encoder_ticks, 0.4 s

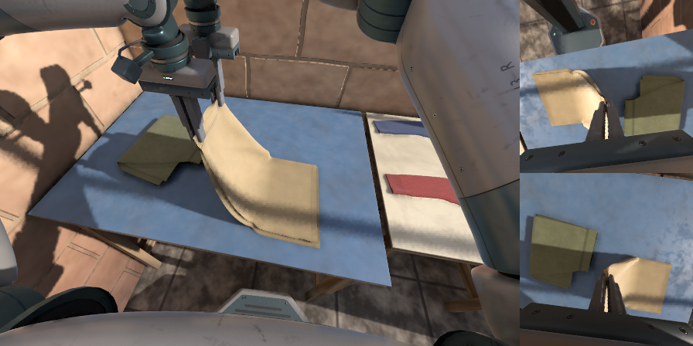R joints 113 -11 -106 61 -59 85 74, 611 171 237, -3 0 -100, -12 -99 0, 6. L joints 110 44 -91 126 107 -92 75, 471 188 236, 3 -1 -100, 12 99 -1, 6. Torso joints 646. Base. Head 6 53. Camera 130 10 563, 60 6 -80, 10 -100 0
3331,1928,847,2743,1374,3018,2889,6,3299,2553,1016,3481,3269,1006,2900,6,646,0,0,2048,2112,2647

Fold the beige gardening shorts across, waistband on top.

3333,1928,850,2739,1376,3020,2887,4,3303,2552,1019,3479,3275,1001,2899,6,646,0,0,2048,2112,2647
